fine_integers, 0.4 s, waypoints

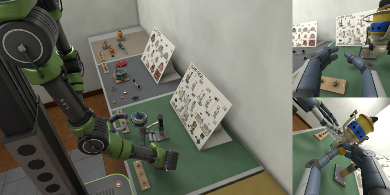R 364 -43 878, 0 100 0, 58 0 81, 12, tips 0 -15 144, 12 13 146, -12 14 146. L 303 96 887, 97 23 1, 22 -95 -21, 14, tips 0 16 145, 12 -15 147, -12 -15 147. Base. Camera 217 -796 1725, 18 76 -62, 94 -31 -10
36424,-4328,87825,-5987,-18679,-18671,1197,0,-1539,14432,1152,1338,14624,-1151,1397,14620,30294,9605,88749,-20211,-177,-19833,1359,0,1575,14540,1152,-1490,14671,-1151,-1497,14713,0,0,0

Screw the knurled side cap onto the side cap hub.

36544,-4344,87801,-5997,-18661,-18631,924,0,-1638,14431,1152,1238,14624,-1151,1298,14620,30265,9628,88757,-20211,-182,-19838,1386,0,1540,14528,1151,-1501,14667,-1152,-1592,14797,5,0,-2
